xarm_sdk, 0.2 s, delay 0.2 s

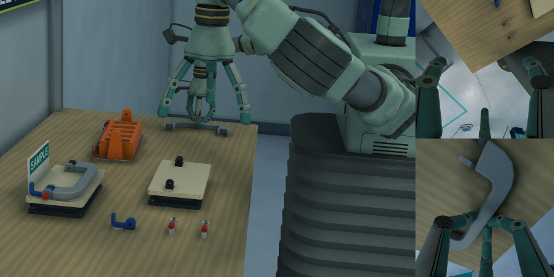R 477 -652 17, 0 5 -100, -3 -100 -5, 15, tips 0 -23 145, 7 10 142, -7 10 142. L 380 300 326, 0 0 -100, 0 -100 0, 142, tips 0 82 147, 71 -41 147, -71 -41 147. Base. Camera 284 1485 647, 7 -95 -30, -99 -10 6
right.set_servo_cartesian([477.2, -651.6, 16.9, -176.9, 0.2, -1.4])
right.set_gripper_position(90)
right.move_thumb(0.0, -23.1, 145.4)
right.move_index(6.6, 9.6, 141.7)
right.move_middle(-6.8, 9.7, 141.8)
left.set_servo_cartesian([380.2, 299.5, 326.2, -179.9, 0.1, 0.0])
left.set_gripper_position(850)
left.move_thumb(0.0, 82.0, 146.6)
left.move_index(71.1, -41.1, 146.5)
left.move_middle(-71.1, -41.0, 146.5)
base.move(0.0, 0.0, 0.0)

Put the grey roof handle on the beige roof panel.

right.set_servo_cartesian([477.3, -651.3, 26.9, -176.8, 0.2, -2.9])
right.set_gripper_position(0)
right.move_thumb(0.0, 1.3, 133.6)
right.move_index(-9.2, -6.0, 127.9)
right.move_middle(9.9, -6.0, 128.0)
left.set_servo_cartesian([380.4, 299.5, 326.2, -180.0, 0.1, 0.0])
